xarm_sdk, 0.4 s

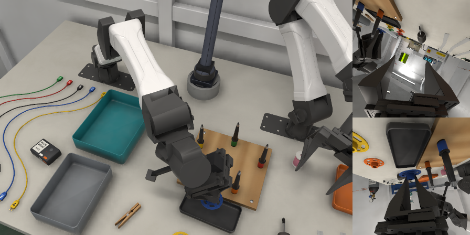R 381 150 72, -17 67 -72, -97 -24 0, 17. L 282 341 111, 84 -35 -41, 28 93 -24, 75. Camera 750 208 746, -61 -24 -75, -37 93 0
right.set_servo_cartesian([381.3, 150.2, 71.7, 179.6, 43.7, -76.5])
right.set_gripper_position(190)
left.set_servo_cartesian([282.5, 340.8, 111.2, -150.1, 61.8, -169.6])
left.set_gripper_position(850)

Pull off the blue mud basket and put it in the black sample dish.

right.set_servo_cartesian([384.8, 153.7, 48.4, 180.1, 44.0, -75.9])
right.set_gripper_position(76)
